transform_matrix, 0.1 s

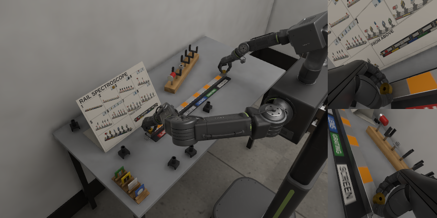R 575 -339 49, 1 0 -100, 83 56 1, 18, tips 12 23 104, 20 53 105, 6 54 105, -8 36 47, -18 35 43. L 576 331 49, 0 0 -100, -92 -39 0, 18, tips 14 -23 104, 20 -54 105, 5 -53 105, -9 -36 47, -18 -35 43. Base. Camera -100 952 1113, 48 -52 -71, -73 -68 -1
right matrix: -0.556 0.831 0.007 0.575 0.831 0.556 -0.001 -0.339 -0.005 0.005 -1.000 0.049; gripper: 0.018; thumb: 0.012 0.023 0.104; index: 0.020 0.053 0.105; middle: 0.006 0.054 0.105; ring: -0.008 0.036 0.047; little: -0.018 0.035 0.043
left matrix: 0.385 -0.923 -0.002 0.576 -0.923 -0.385 0.003 0.331 -0.004 0.001 -1.000 0.049; gripper: 0.018; thumb: 0.014 -0.023 0.104; index: 0.020 -0.054 0.105; middle: 0.005 -0.053 0.105; ring: -0.009 -0.036 0.047; little: -0.018 -0.035 0.043
base: 0.000 0.000 0.000

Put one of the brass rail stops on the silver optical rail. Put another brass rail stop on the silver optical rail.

right matrix: -0.451 0.893 0.006 0.574 0.893 0.451 -0.002 -0.338 -0.004 0.005 -1.000 0.049; gripper: 0.003; thumb: 0.016 0.035 0.101; index: 0.019 0.047 0.103; middle: 0.005 0.044 0.101; ring: -0.008 0.035 0.048; little: -0.018 0.034 0.043
left matrix: 0.261 -0.965 0.003 0.575 -0.965 -0.262 -0.003 0.331 0.004 -0.002 -1.000 0.049; gripper: 0.003; thumb: 0.014 -0.038 0.100; index: 0.019 -0.047 0.103; middle: 0.005 -0.047 0.102
